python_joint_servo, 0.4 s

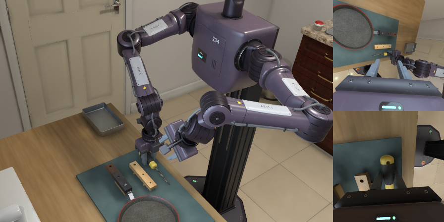R joints 78 2 -111 83 -67 -9 76, 400 45 24, 0 0 -100, -100 -9 0, 33. L joints 85 76 -76 105 -76 30 -49, 462 260 293, 6 -59 -80, 8 -80 60, 50. Torso joints 828. Base. Camera 925 927 1042, -45 -67 -60, -86 51 7
right.servo_j([1.368, 0.036, -1.942, 1.442, -1.172, -0.161, 1.324])
right.gripper.move(0.033)
left.servo_j([1.483, 1.326, -1.323, 1.830, -1.329, 0.529, -0.862])
left.gripper.move(0.050)
torso.move(0.828)
base.move(0.000, 0.000, 0.000)

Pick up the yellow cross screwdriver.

right.servo_j([1.428, 0.056, -1.898, 1.508, -1.228, -0.130, 1.311])
right.gripper.move(0.000)
